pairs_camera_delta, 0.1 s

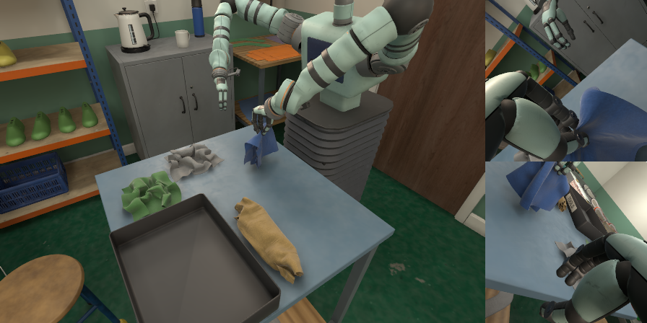R -76 -223 1099, 2 93 38, 3 38 -93, 31, tips 13 18 104, 18 61 105, 3 61 105. L 56 -100 869, -9 72 69, 64 57 -51, 0, tips 15 -25 103, 18 -38 104, 4 -36 104. Base. Camera 576, -1 -80 -60

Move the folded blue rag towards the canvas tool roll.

R: position x=+0 y=+0 z=+0 thumb thumb_x=+0 thumb_y=+0 thumb_z=+0 index index_x=+0 index_y=+0 index_z=+0 | L: position x=+12 y=+24 z=-6 rotation rx=+3.1 ry=-1.9 rz=+1.7 thumb thumb_x=+2 thumb_y=-30 thumb_z=-13 index index_x=-3 index_y=+20 index_z=-12 middle middle_x=+1 middle_y=+9 middle_z=-6 | base forward=+0 left=+0 turn_left=+0.0
